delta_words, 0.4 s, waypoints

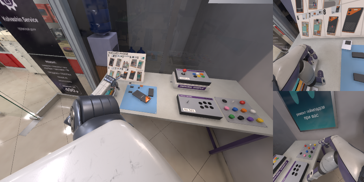R 475 255 65, 18 57 80, 98 -7 -18, 96, tips 15 -12 123, 21 106 124, 4 106 125, -13 107 122, -28 104 102. L -180 626 655, 27 96 11, 41 -1 -91, 24, tips 16 -20 106, 16 -74 108, 7 -44 74, -10 -40 66, -21 -39 60. Base. Head 57 46. Camera 671, 0 72 69, 100 0 0

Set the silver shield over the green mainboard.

R right 0 tipaway 0 L right 85 away 74 tipaway 2 ccw 36 tipright 2 close 1t500500500i500500500m500500500r500500500l500500500
